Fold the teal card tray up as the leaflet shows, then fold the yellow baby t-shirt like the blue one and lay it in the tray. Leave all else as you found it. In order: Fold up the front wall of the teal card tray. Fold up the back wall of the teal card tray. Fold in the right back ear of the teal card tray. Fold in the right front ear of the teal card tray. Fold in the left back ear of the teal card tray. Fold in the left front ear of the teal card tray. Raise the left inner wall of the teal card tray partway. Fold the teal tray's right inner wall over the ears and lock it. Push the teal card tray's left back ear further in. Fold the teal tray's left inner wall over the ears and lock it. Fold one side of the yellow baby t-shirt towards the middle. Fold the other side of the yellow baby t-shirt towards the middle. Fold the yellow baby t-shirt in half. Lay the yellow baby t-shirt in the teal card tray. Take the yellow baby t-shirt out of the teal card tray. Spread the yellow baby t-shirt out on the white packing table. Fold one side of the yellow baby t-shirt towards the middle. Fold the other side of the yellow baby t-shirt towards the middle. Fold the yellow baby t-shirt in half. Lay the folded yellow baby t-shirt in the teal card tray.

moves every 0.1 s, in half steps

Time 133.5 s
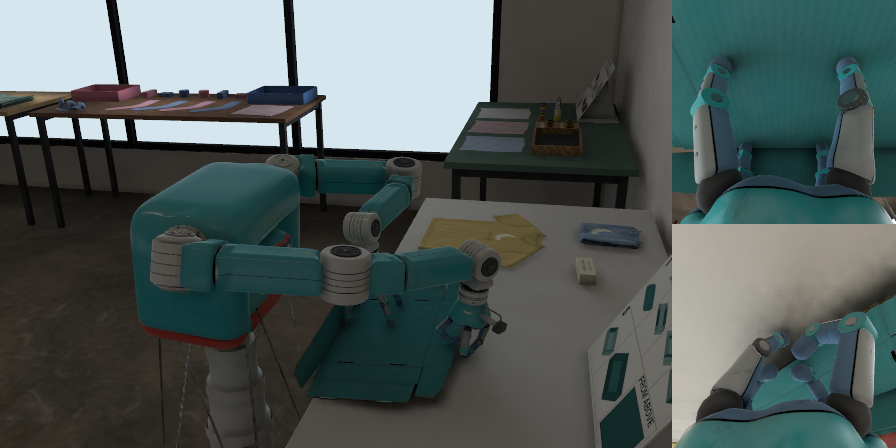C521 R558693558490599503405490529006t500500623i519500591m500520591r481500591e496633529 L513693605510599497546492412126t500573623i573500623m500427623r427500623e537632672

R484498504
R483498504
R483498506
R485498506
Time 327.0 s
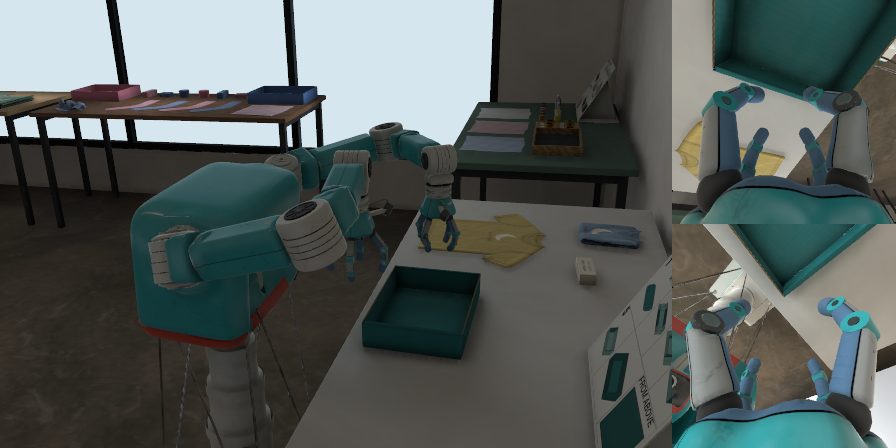C521 R503647571500600500480500402092t500447623i553500623m500553623r448500624e484602502 L555662634500600501434501425059t500536623i536500623m500464623r464500623e530615702

L499464496502466500500
L499466496502468500500
L501468496500466498500
L501468496500466498500
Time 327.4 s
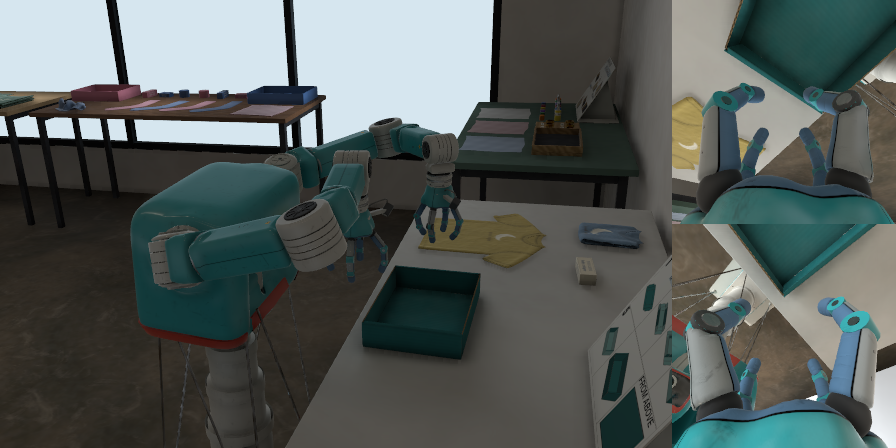C521 R503647571500600500480500402092t500447623i553500623m500553623r448500624e484602502 L555655633500600501455501411059t500536623i536500623m500464623r464500623e530611700

L499472496500470500500
L499480496500476500500
L500486498500486500500
L498492499500494500500
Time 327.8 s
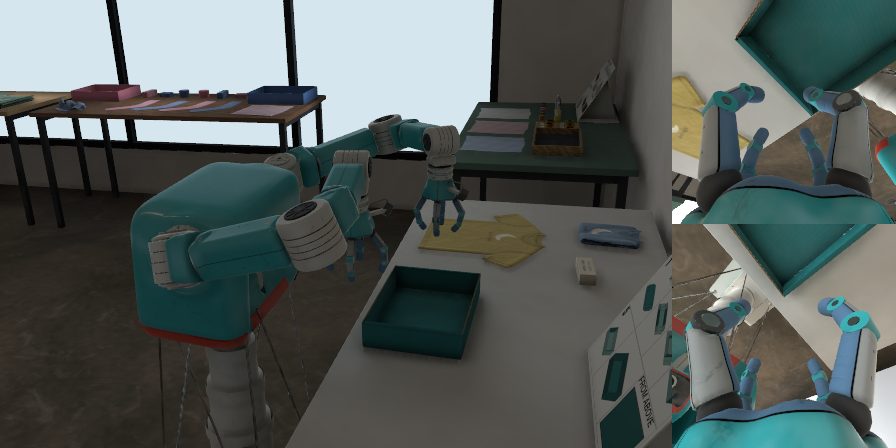C521 R503647571500600500480500402092t500447623i553500623m500553623r448500624e484602502 L556651633500600501472501404059t500536623i536500623m500464623r464500623e530609699

hold
L498498500
hold
Lt500502501i504500501m500498501r497500501
Lt500511503i516500502m500489503r484500502
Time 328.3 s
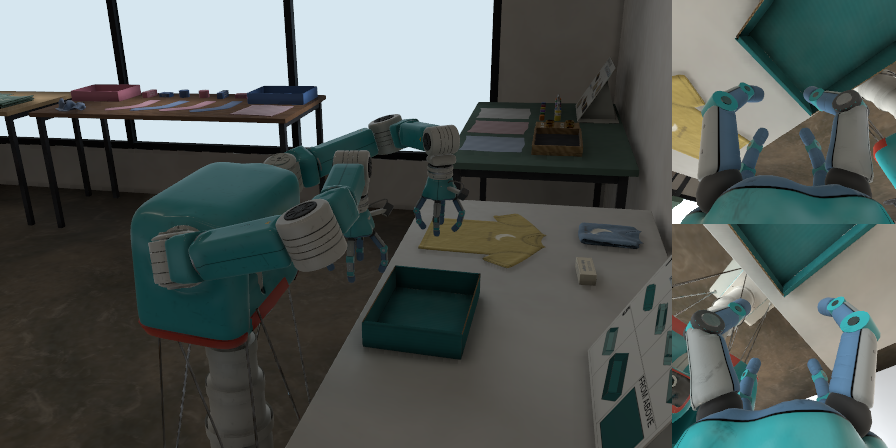C521 R503647571500600500480500402092t500447623i553500623m500553623r448500624e484602502 L556651632500600501472501404062t500538624i538500624m500463623r462500624e530609699

Lt500521503i533500500m500477503r466500500
Lt500530500i551500487m500469500r454500492
Lt500522498i539500487m500474497r462500488
Lt500515497i524500489r472500485
